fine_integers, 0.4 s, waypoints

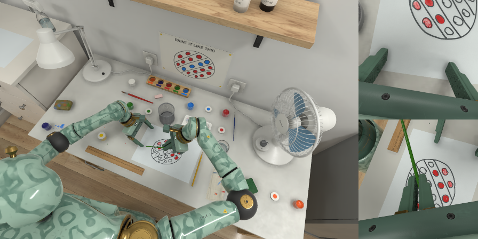R 468 -210 861, -21 56 -80, 93 37 1, 5. L 536 -87 766, -11 -54 -84, -98 20 0, 96. Base. Camera 192 -323 1700, 45 9 -89, 22 -98 1
46834,-21021,86121,-14453,-21375,-4933,464,53556,-8713,76624,16719,-20544,4976,9598,0,0,0

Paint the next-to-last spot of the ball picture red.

39924,-18137,82003,-10835,-23632,-3287,43,53587,-8655,76165,16849,-20683,4795,9600,-6,-11,-3
